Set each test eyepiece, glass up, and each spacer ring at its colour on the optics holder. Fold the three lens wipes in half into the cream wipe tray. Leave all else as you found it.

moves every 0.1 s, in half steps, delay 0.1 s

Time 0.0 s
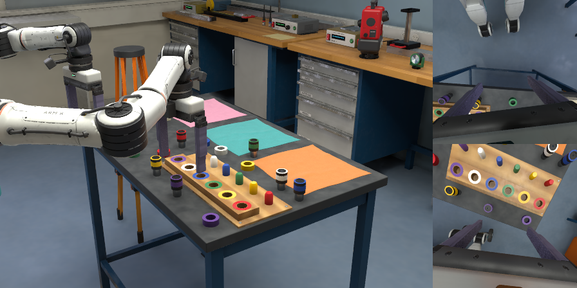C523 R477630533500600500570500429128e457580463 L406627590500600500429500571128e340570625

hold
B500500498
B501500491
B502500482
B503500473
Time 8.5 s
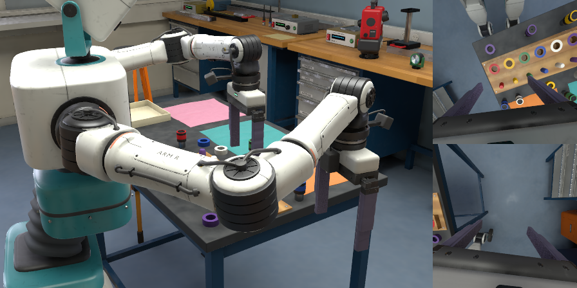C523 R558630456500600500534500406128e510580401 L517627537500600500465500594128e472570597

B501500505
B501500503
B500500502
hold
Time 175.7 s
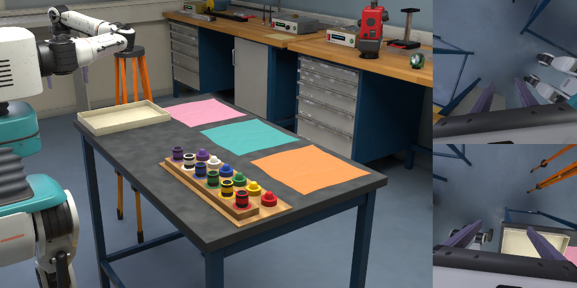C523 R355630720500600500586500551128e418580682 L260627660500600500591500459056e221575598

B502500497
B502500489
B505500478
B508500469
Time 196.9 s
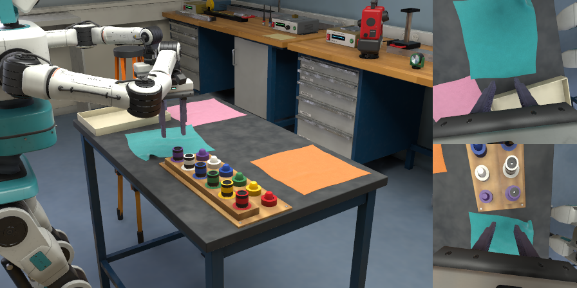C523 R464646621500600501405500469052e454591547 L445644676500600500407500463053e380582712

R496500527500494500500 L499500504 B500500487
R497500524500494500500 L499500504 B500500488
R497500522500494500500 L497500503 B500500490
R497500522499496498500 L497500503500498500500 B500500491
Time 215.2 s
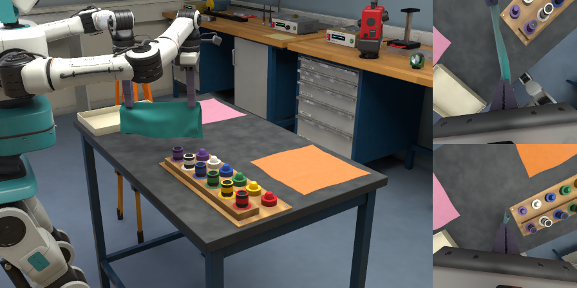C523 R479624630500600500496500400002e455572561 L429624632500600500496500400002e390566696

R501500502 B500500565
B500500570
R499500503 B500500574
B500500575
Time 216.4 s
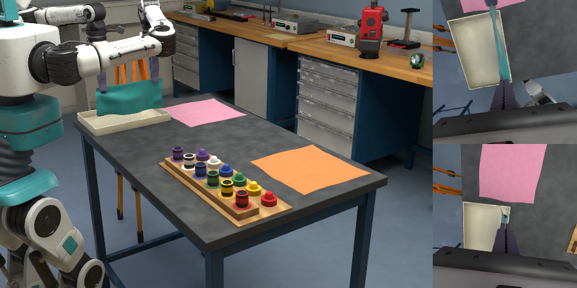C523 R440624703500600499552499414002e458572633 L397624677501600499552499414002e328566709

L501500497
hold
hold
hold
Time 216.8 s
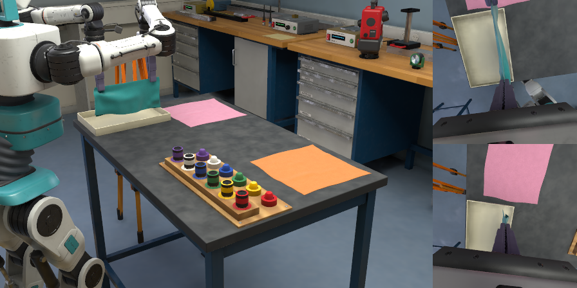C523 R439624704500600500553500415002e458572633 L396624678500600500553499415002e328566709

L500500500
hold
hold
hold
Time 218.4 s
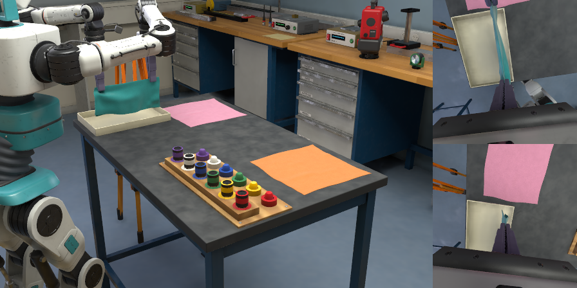C523 R439624704500600500553500415002e458572633 L396624678500600500553499415002e328566709

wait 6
R501504497 L501506497
R504510494 L503512495
R506518492 L504518492
R506524492 L505524490
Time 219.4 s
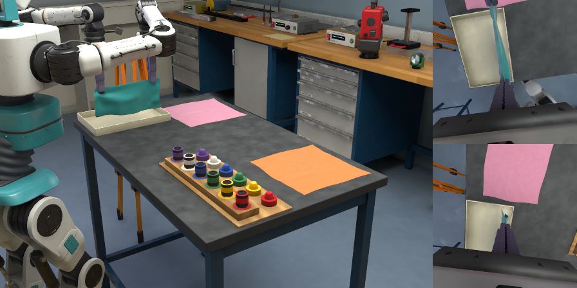C523 R439625703500600500553500415002e459573633 L396625677500600500553500415002e329567708

R504526494 L506526492
R504526499 L503526495
R501524502 L500524500
R497522505 L497522503
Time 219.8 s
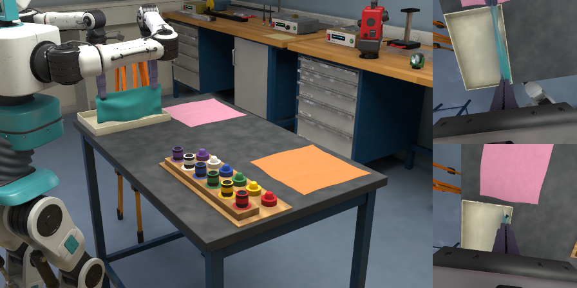C523 R440630702500600500553500415002e460576631 L398630676500600500553500415002e330570708

R492520513 L493520511
R488518521 L489518518
R486516523502498499500 L485516524501498502500
R486518523 L485516524
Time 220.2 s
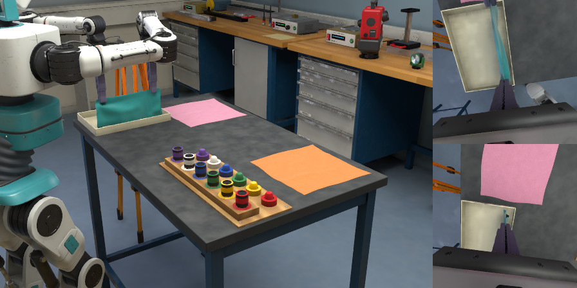C523 R438635705500600500553500415002e458578633 L396635678500600500553499415002e328572709

R488518523 L486518521
R488518521499500498500 L487520519497500499500
R490520520 L487520519
R490520520497500499500 L487520519497500499500
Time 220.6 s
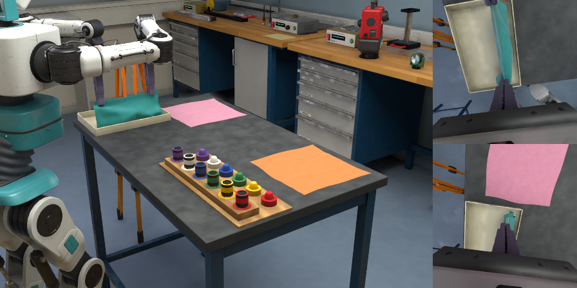C523 R435639710500600499553499415002e453580639 L393639683501600499553499415002e322575712

R489520518497500497500 L489520518497500499500
R489520518497500497500 L488520516495500497500
R491520518497500497500 L488520516495500497500
R491520518496500495500 L489520518495498497500
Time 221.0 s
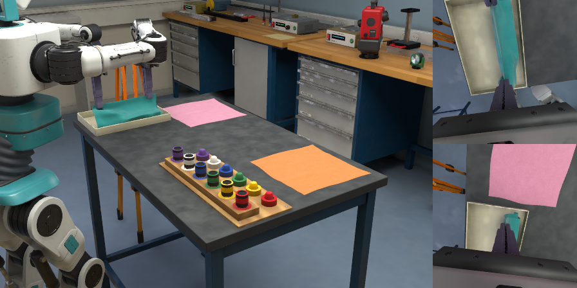C523 R433644714502600496553496415002e448581644 L390644687502600497553496415002e317578714

R489520518494500496500 L489520518495498497500
R489520518495500497500 L488520516495500497500
R489520518497500497500 L488522516495500497500
R489520518497498497500 L489520518495500497500
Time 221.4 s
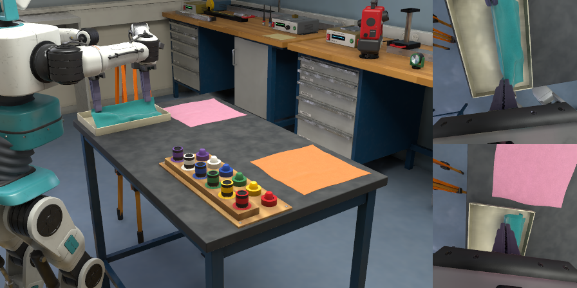C523 R430648718504600492553491415002e440582650 L388648691504600493553492416002e312582716

R489520518497498497500 L489520518495500497500
R490520520496500495500 L489520518495500497500
R490520520496500495500 L488520516495500497500
R489520518497500497500 L488520516495500497500
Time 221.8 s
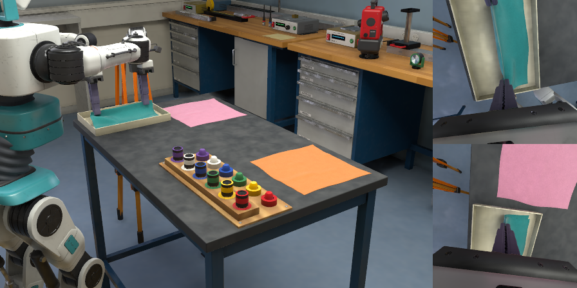C523 R428653722507599489553487416002e429584655 L385653695507599489553487416002e307585717

R492520520497500497500 L490518516495500497500
R493516517497500497500 L490516516497500497500
R493510511 L491514511497500497500
R497506505499500498500e444500514 L494508508
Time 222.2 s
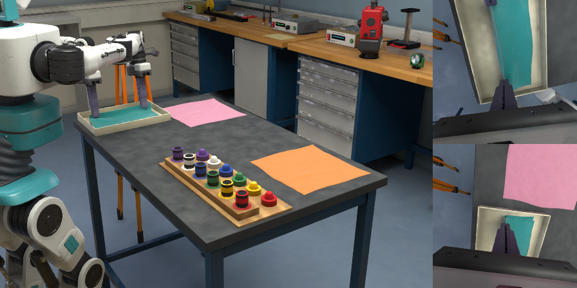C523 R425657725508599486553484416002e415585660 L383657699509599486552484416002e302588717

Re456500508
L498502501
hold
L500500500
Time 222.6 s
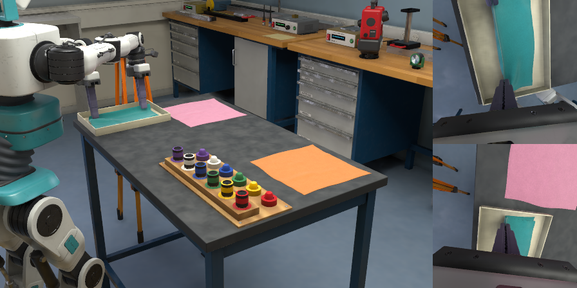C523 R425657725508599486552483417002e409585661 L383658699509599486552483416002e302588717

R501500502499500498512 L500500500500500500512
R499502504502500499500e510500499 L499502503501500502500
R497504505503500501526e523502495 L495502504503500503526
R496504508503500503500e529504493 L496502508505500503500
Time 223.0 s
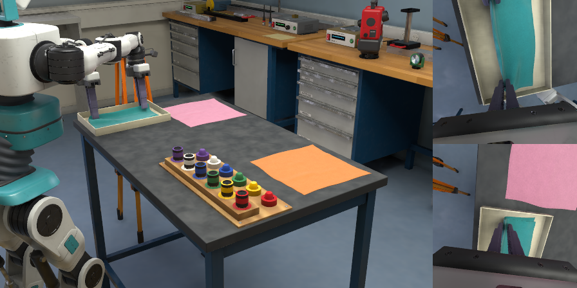C523 R425658726509599487552484416028e412585661 L382658700508599487553484416027e302588717

R494502508506500504500e531502492 L496502508505500503500e503496501
R497500505 L497500505
hold
hold
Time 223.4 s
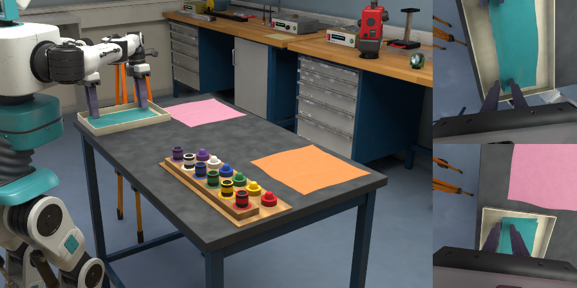C523 R424658727507599489553487416028e415585660 L381658701507599489553487416028e302587717

L501500502
R498500501
R496500506505500503500 L496500508505500503500
R492498513508500506500 L492500513508500506500
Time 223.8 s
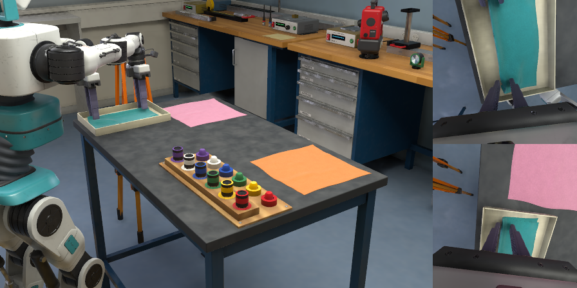C523 R424658728506599491553489416028e417585659 L381658702506599490553488416028e303587717

R492496515508500506500 L492496513508500506500
R490490514508500506500 L492490513508500504500
R492480509508500504500 L493480511508500504500
R499472504505500503500 L496474506
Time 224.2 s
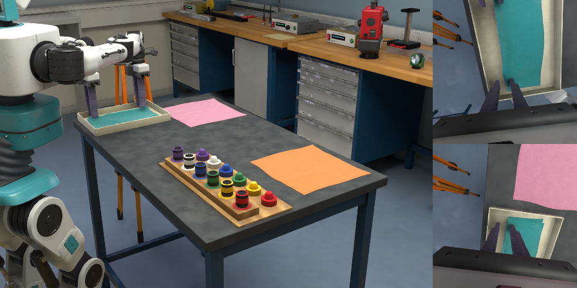C523 R422656731502600497553496415028e422584658 L379656704503600496553495415028e303584718

R501478502 L498480501
R500486500 L499488503
R501486497 L501492502
R506480494 L501490502
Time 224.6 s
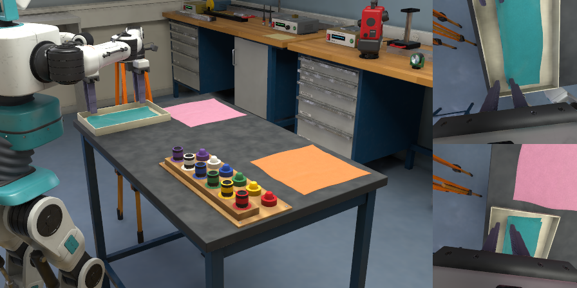C523 R422651731502600497553497415028e424582657 L379653705502600497553496415028e303583718

R510478491 L500486500
R511476490 L500486500
R517480488500506500500 L501486502
R521484487500514500500 L501484504
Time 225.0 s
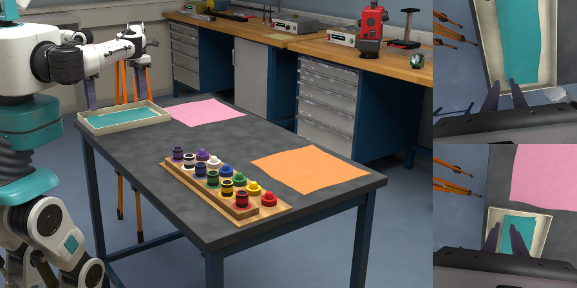C523 R425647728502600498551497414028e430580655 L379650705502600497553496415028e303581718

R525490488500524500500 L502486506501506502500
R527492487500532500500 L500486506501512502500
R527496487500536500500 L501488508502520499500
R527498487500536500500 L499488511502526499504
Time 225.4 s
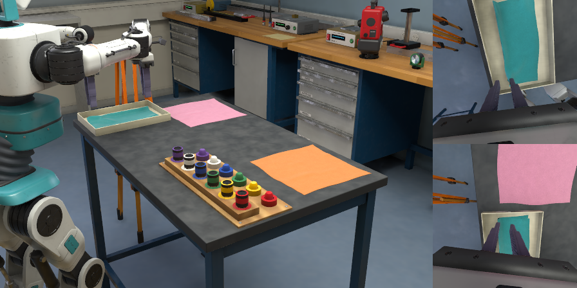C523 R431645726502600498531497405028e435579652 L379647706502600497545497411028e304580718

R527498487500536500500 L499490511500530500500
R529500486500536500503 L500492513500530500507
R527500487500536500500 L500494515502530499500
R527500487500536500512 L500494515502532499503
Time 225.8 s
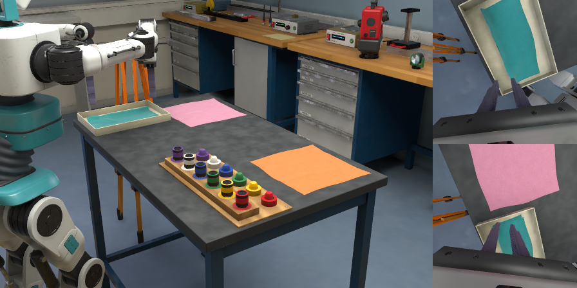C523 R437644723501600497504497400028e440580650 L379645709501600498524497403035e304579718

R527500487502536499500 L500494515503532501500
R527502487502536499522 L500496515503530501504
R529500486500536500500 L500498515500530500500
R527500487500536500509 L499500517500530500503
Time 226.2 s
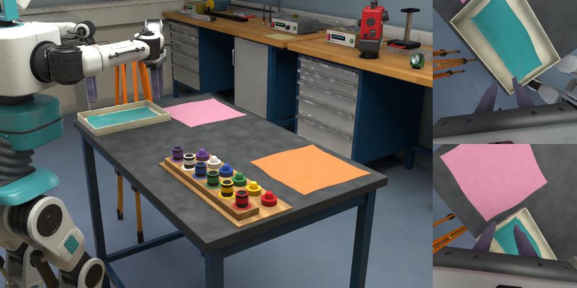C523 R443645720501600498479498402050e444580647 L379644712500600499503499400042e304578718

R527500487500536500500 L499500517502530499500
R527500487500536500509 L500500515502530499503
R527500487500536500500 L500500515502530499500
R527500487499536498509 L499500515502530499503
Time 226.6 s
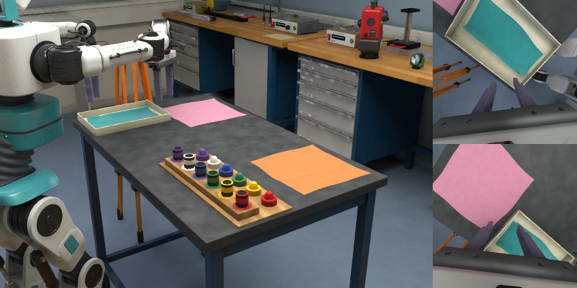C523 R449644717500600498449498414068e448580643 L379644716500600499476499403048e304578718

R528500489499534498500 L500500515500526500500
R528500489502534499509 L500500513501522502500
R530502488502536499500 L501500508501516502500
R527502487500536500509 L500500506502510499500
